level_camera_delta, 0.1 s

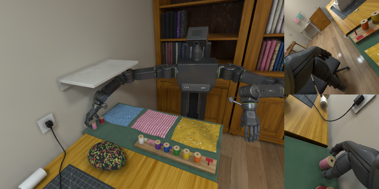R -393 633 861, 0 100 0, -83 0 -55, 55, tips 13 5 105, 20 73 105, 5 73 106, -9 34 55, -18 33 50. L 454 549 587, 0 100 0, 28 0 96, 81, tips 13 10 103, 18 -89 104, 3 -90 105, -11 -90 102, -24 -88 86. Base. Camera 673, -4 45 89, 100 9 0

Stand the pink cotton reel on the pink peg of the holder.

R500500500500500500494t500503500i500495501m500496500r500500500l501500499 L500500500500500500500 B500500500
